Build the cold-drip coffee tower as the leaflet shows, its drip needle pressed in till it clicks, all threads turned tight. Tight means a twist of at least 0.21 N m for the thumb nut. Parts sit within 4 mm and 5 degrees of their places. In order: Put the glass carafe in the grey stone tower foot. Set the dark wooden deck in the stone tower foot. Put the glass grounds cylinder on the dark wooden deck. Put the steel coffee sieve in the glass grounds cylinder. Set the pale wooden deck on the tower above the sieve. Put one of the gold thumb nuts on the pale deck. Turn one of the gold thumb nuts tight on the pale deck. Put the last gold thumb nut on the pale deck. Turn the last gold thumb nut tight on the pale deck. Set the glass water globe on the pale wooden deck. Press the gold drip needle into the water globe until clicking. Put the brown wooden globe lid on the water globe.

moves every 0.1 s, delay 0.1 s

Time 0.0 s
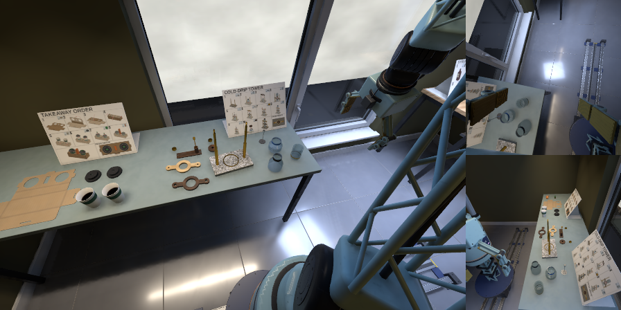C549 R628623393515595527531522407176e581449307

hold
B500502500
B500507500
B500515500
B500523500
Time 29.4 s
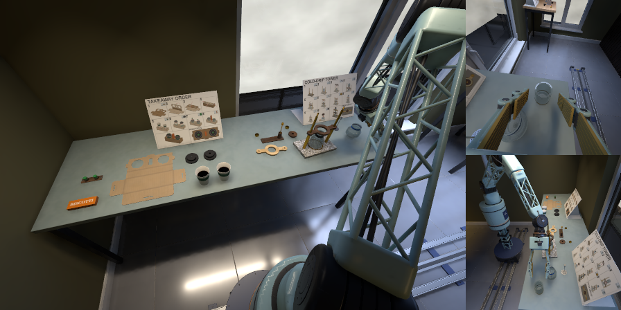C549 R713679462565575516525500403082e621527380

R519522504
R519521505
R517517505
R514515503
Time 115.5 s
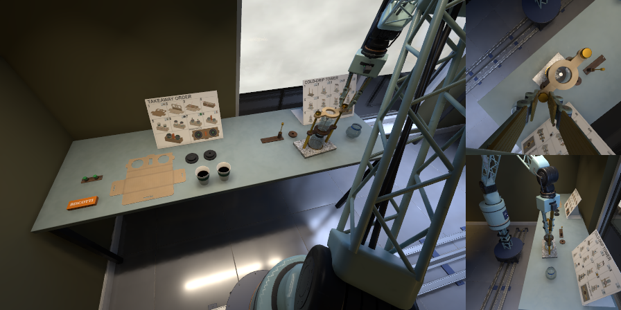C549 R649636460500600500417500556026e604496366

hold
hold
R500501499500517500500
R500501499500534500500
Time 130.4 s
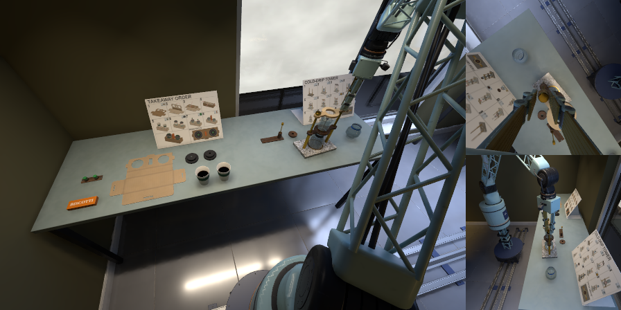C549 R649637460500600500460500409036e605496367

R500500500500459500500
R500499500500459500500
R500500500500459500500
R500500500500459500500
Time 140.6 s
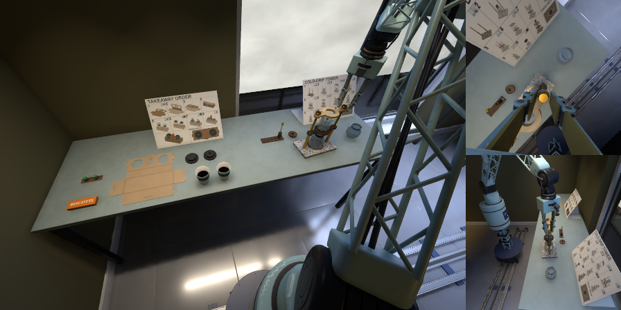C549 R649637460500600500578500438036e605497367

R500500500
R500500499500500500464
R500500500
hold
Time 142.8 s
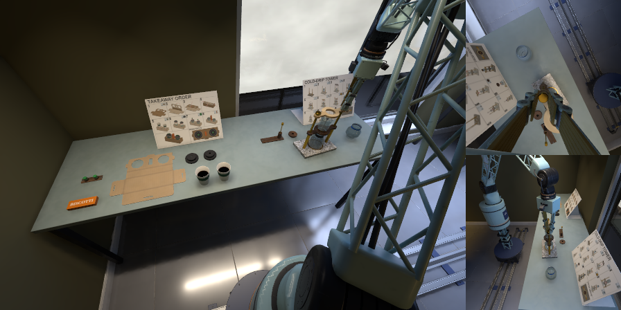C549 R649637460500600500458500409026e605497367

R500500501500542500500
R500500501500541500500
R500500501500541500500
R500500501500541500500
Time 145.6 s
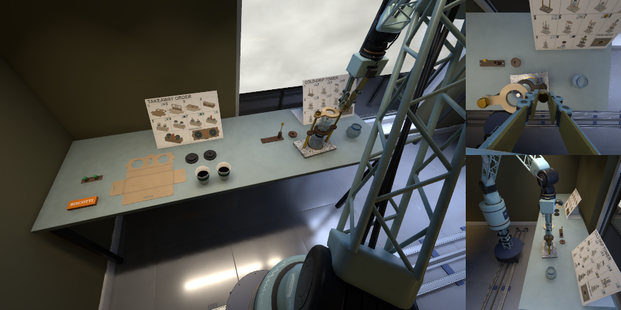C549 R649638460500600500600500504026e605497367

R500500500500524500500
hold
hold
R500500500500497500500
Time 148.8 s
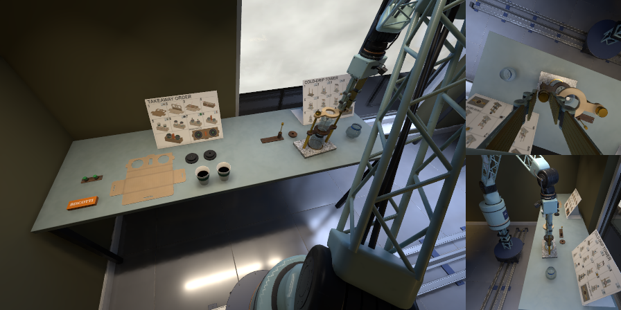C549 R649638460500600500415500448036e605497367

R500500500500459500500
R500500500500459500500
R500500500500459500500
R500500500500459500500
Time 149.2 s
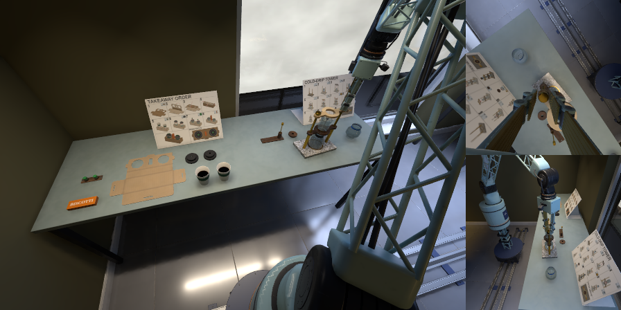C549 R649638460500600500459500409036e605497367

R500500500500459500500
R500500500500459500500
R500500500500459500500
R500500500500459500500
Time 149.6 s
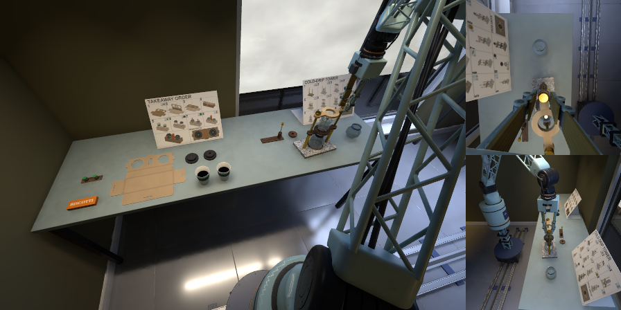C549 R649638460500600500518500402036e605497367

R500500500500459500500
R500500500500459500500
R500500500500462500500
R500499500500476500500
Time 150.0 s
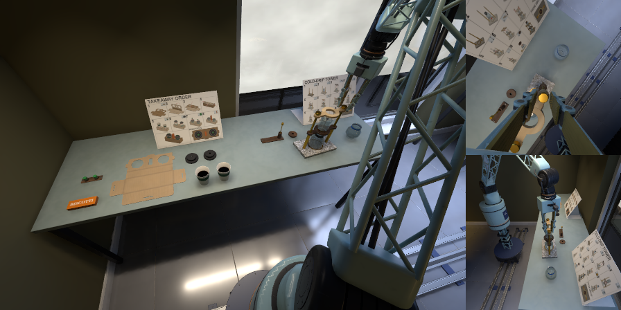C549 R649638460500600500571499430036e605497367

hold
R500500500500499500500
R500501500500500500464
hold
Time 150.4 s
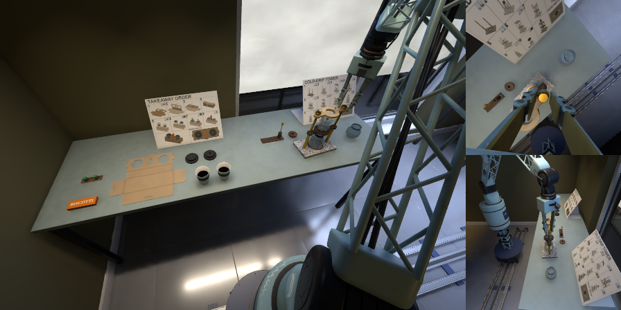C549 R649637460500600500581499441036e604497367

hold
hold
hold
hold
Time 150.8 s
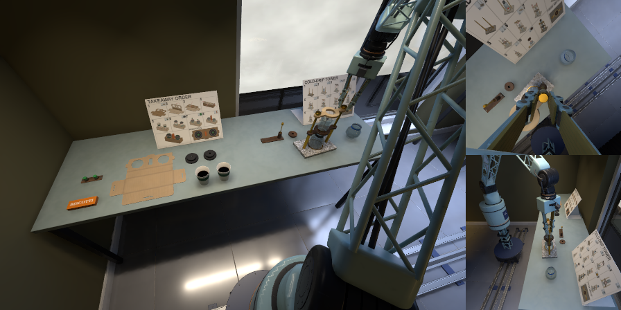C549 R649638460500600500580499441027e604497367

hold
hold
R500500500500517500500
R500500500500535500500
R500500500500543500500
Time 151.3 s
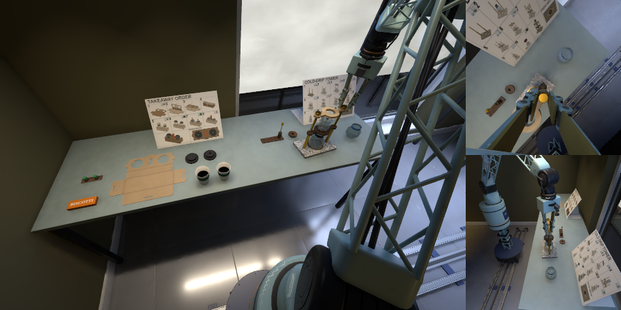C549 R649638460500600500570499428026e604497367

R500500500500542500500
R500500500500542500500
R500500500500542500500
R500500501500542500500
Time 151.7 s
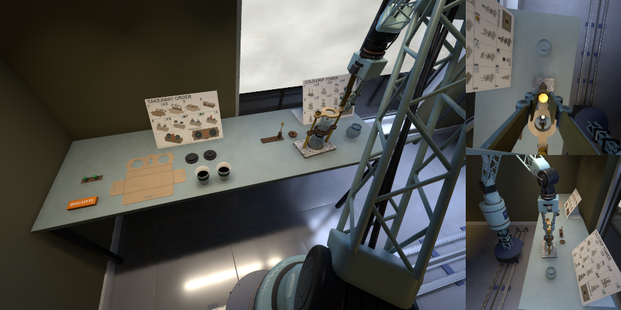C549 R649638460500600500515500401026e605497367

R500500501500542500500
R500500501500542500500
R500500501500542500500
R500500501500542500500
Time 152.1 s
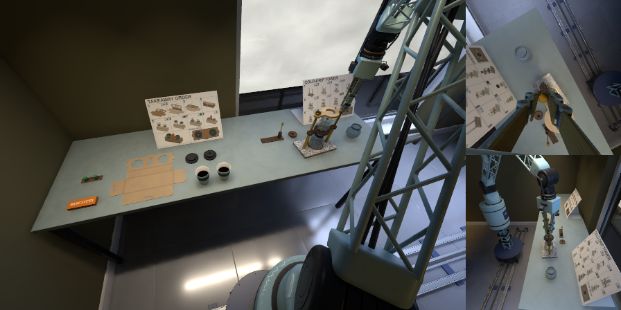C549 R649638460500600500455500411026e605497367

R500500501500542500500
R500500501500542500500
R500500501500542500500
R500500501500542500500
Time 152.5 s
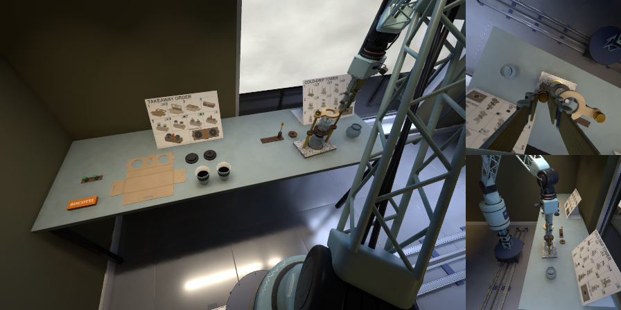C549 R649638460500600500411500453026e605497367

R500500501500542500500
R500500501500542500500
R500500501500542500500
R500500501500542500500
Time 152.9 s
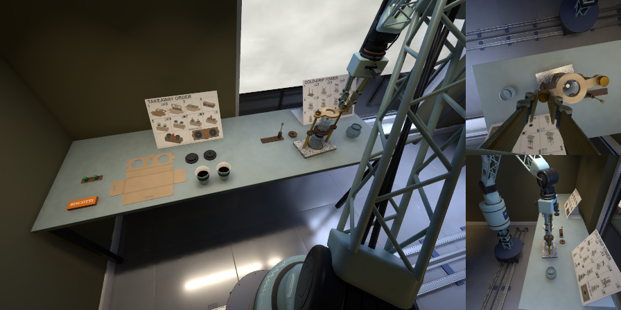C549 R649638460500600500401500513026e605497367

R501500501500542500500
R501500501500542500500
R501500501500542500500
R501500501500542500500
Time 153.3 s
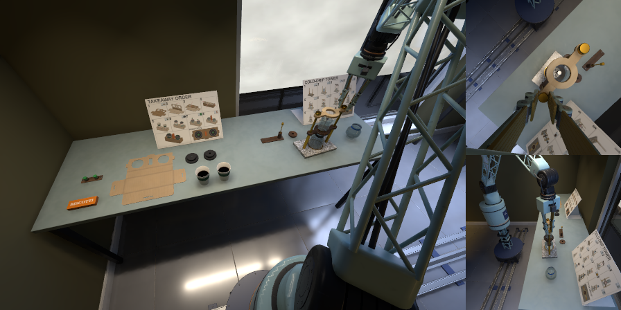C549 R649638460500600500427500568026e605497367

R501500501500542500500
R501500501500542500500
R501500501500542500500
R501500501499542500500
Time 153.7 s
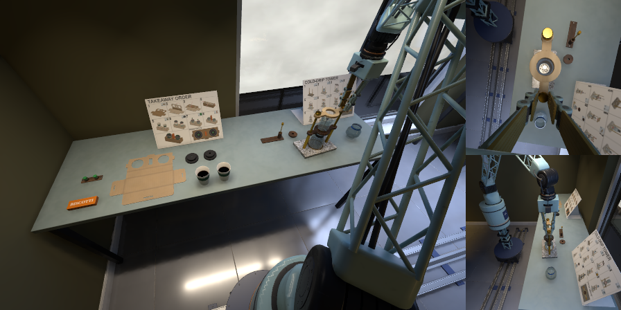C549 R649638460500600500480500598026e605496367

R501500501499542500500
R501500501500542500500
R501499501500542499500
R501499500500539499500
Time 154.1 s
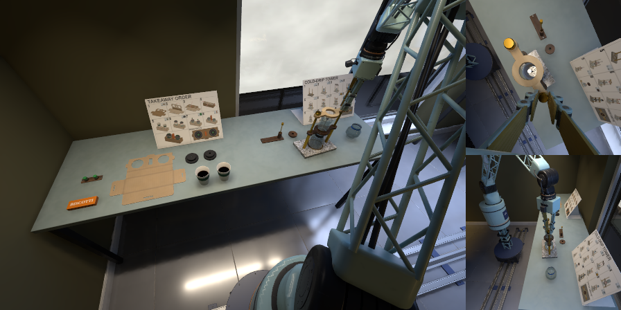C549 R649638460500600500541500591026e605497367

R501499500500534500500
R501499500500528500500
R501499500500524500500
R501499500500520500500
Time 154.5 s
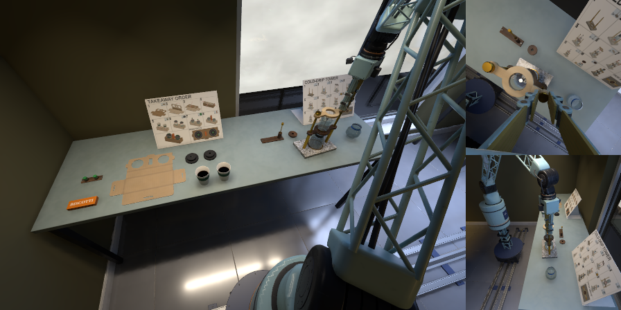C549 R649638460500600500578500563026e605497367

R501499500500518500500
R500499500500517500500
R500499501500517499500
R500499501500517499500
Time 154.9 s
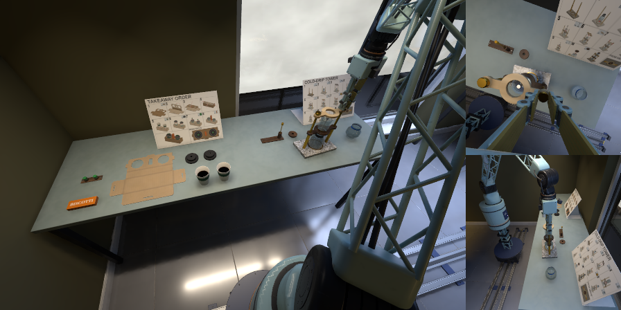C549 R649638460500600500591501541026e605497367

R501499501500517500500
R501499501500517500500
R501499500501518500500
R500499500501518500500
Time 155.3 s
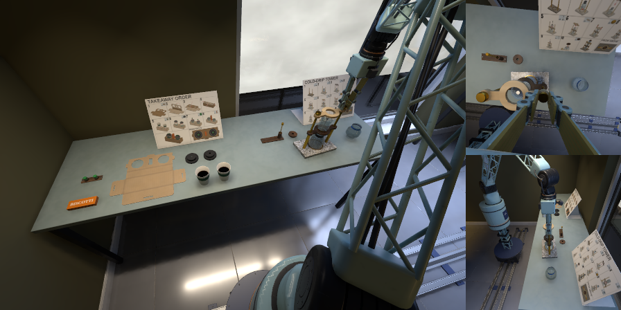C549 R649638460500600499598500518026e605497367

R500499500500518500500
R500499500500518500500
R501499500500518500500
R501499500500518500500
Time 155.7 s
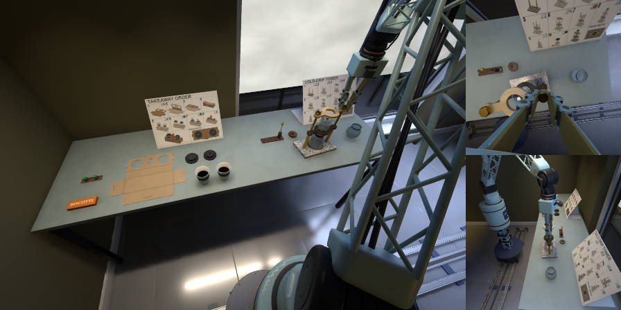C549 R649638460500600500600500494027e605497367

R500499500500516500500
R500499500500510500500
hold
R500499500500501500500
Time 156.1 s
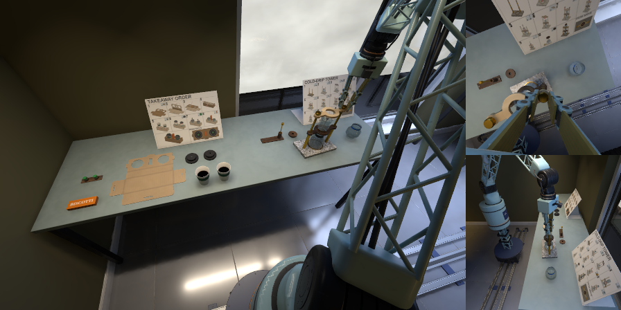C549 R649638460500600500597500476026e605497367

hold
R500499500500501500516
hold
hold
R500500500500500500500
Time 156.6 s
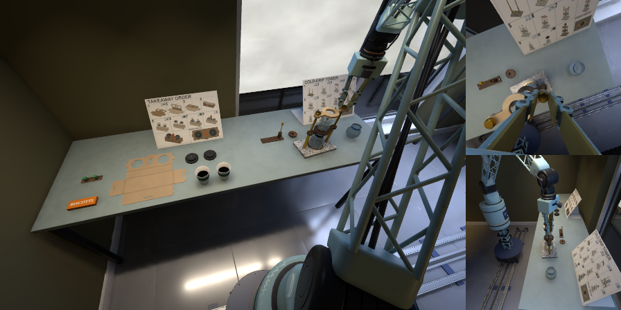C549 R649638460500600500597500475035e605497367

hold
hold
hold
hold
R501487500
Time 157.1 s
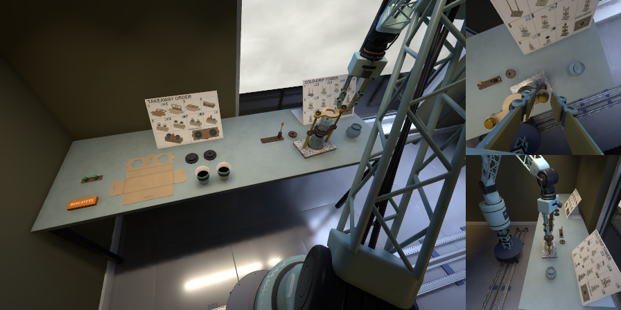C549 R649638460500600500597500475042e605497367

R503474500
R516468499502500501500
R529475499505499503503
R534488499509497507500
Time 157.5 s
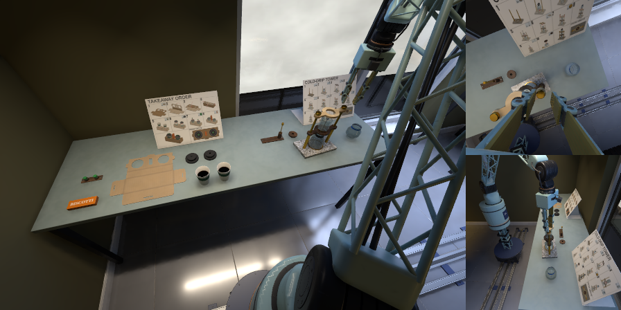C549 R653628460500600502597501475042e605494364

R531496499513495510508
R529504499516494510500
R528509499517494509506
R526513499518494508500
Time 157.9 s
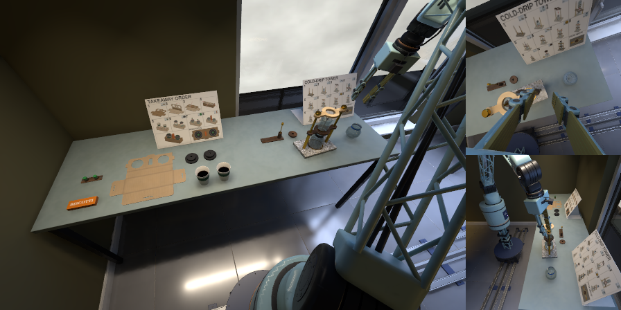C549 R666627460487597519597516484053e617493357

R526517500519495506506
R526522499520496504500
R525525499521496502508
R524529499520497499500
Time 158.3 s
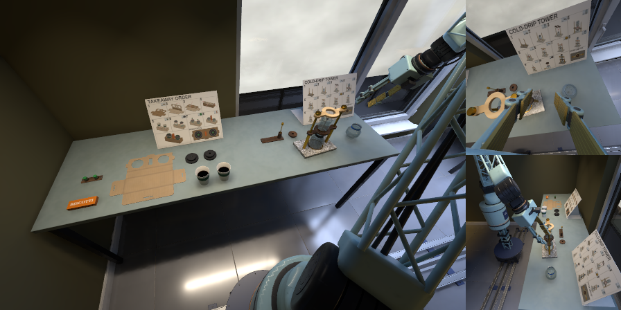C549 R676634460477588541596526497066e630496350

R523531499519499496509
R521532498516501493500
R521533498513501491500
R520533499511502489500
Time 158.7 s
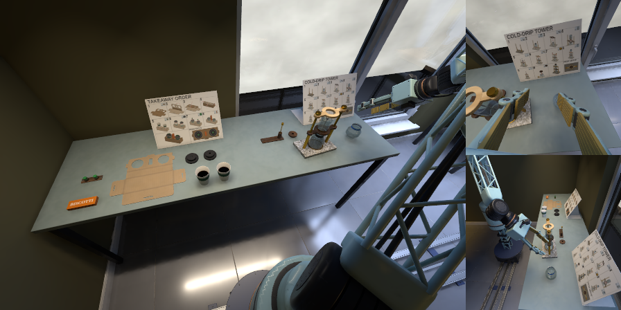C549 R685646460481578560598520506080e640501347

R521536498508502487500
R521538498505503486500
R520538501503502489500
R516538504501502494500
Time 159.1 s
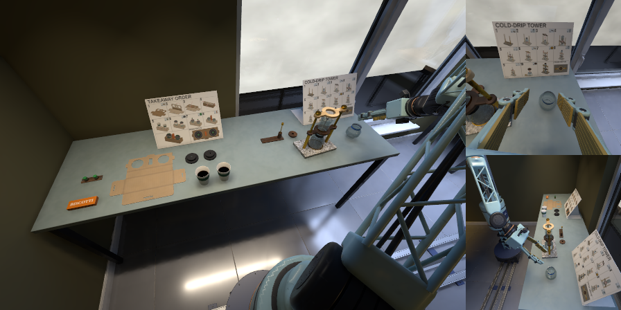C549 R693660461494573568600503506080e645507348

R511530507
R504519509
R501509507
R500506503499501499500
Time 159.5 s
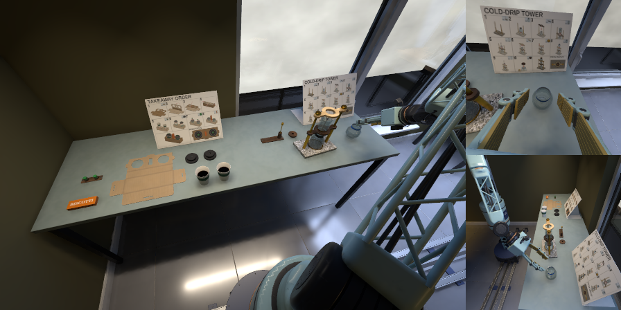C549 R697671464496572569600501505080e649517353

hold
hold
hold
R500508507
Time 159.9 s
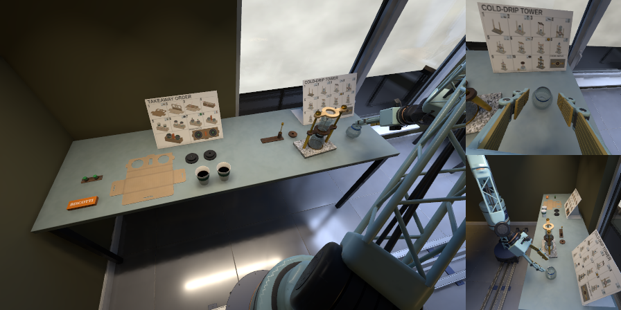C549 R697672464497573568600500504080e648517354

R500516513
R500522518
R500521518
R500517517
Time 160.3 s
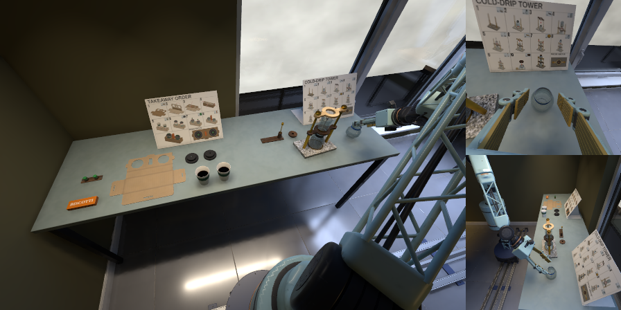C549 R697678469497573568600500505080e649523358

R499515514
R500510510
R500508507
R500506505
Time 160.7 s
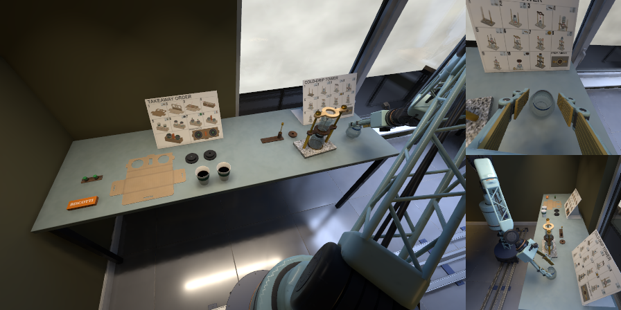C549 R697684475497573568600500504080e649530362

hold
hold
R500499500500501500460
R500500500500500500460
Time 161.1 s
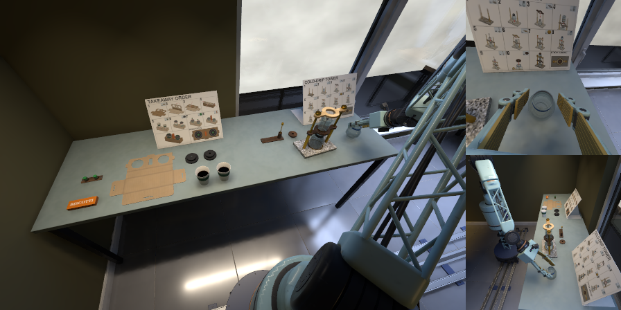C549 R696685476497573568600500504080e649531363

R500500500500500500460
hold
R500500500500500500460
R500500500500500500460
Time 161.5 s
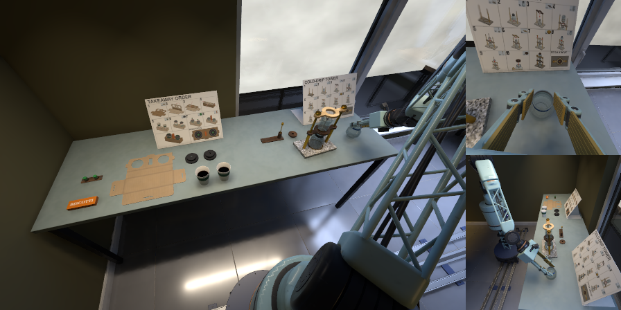C549 R696685476497573568600500504055e649531363

R500500500500500500490
R500500500500500500490
R500500500500500500490
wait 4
R499486500
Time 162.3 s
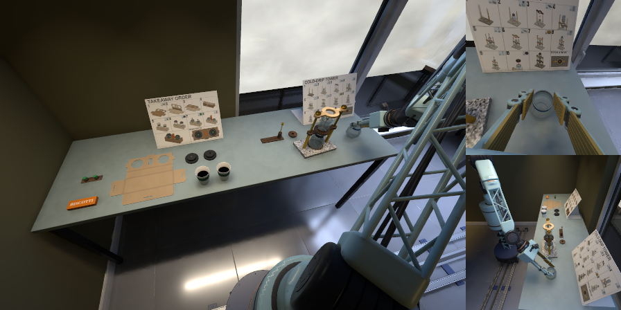C549 R696685476497573568600500504055e649531363

R497471499
R490456496
R484451494
R479449493
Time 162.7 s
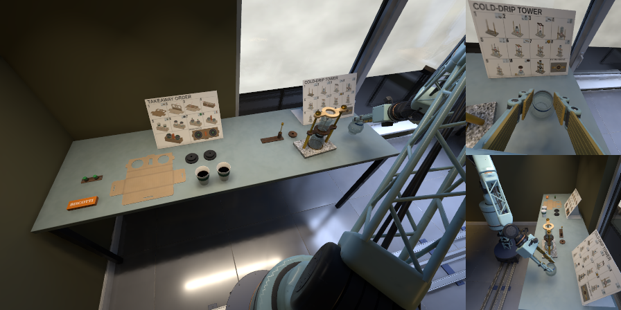C549 R694672475498573569600500503055e646523360

R477448492
R477449492
R478449492
R478448492
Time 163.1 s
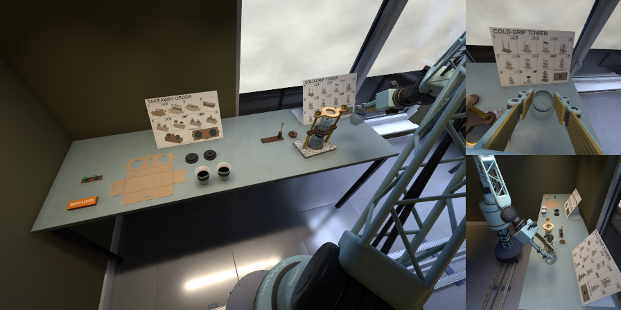C549 R685651471499573569600499503055e636504353

R477449493
R476449493
R475450492
R474450491
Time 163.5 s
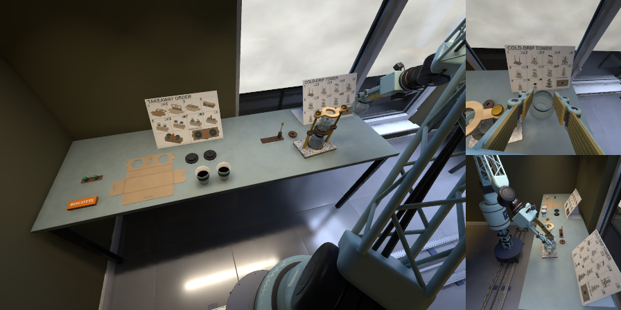C549 R675630468498573569600499503055e625488345

R471453490
R466456489
R462461487
R457470485
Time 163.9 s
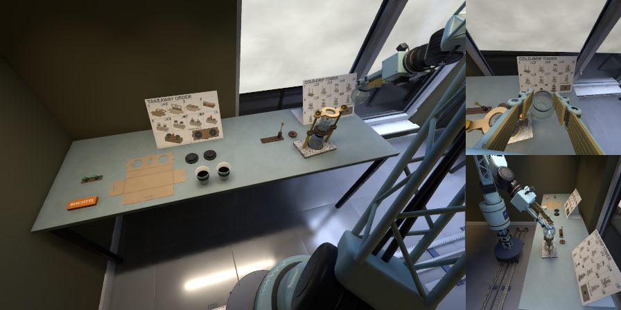C549 R663611464498573569600499503055e613474335

R452481484
R449496484
R449506483
R455513484
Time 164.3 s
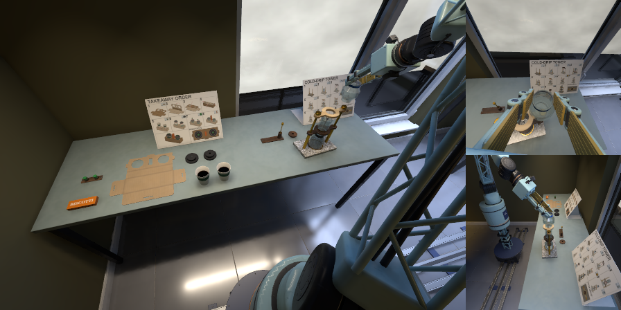C549 R643605457499573569600499503055e599463327

R463515487
R477516493
R489515497
R497511499
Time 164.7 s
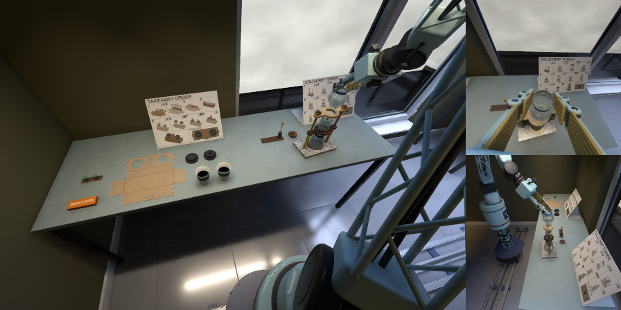C549 R630611452498573569600499503055e593460326

R499506499
hold
hold
hold
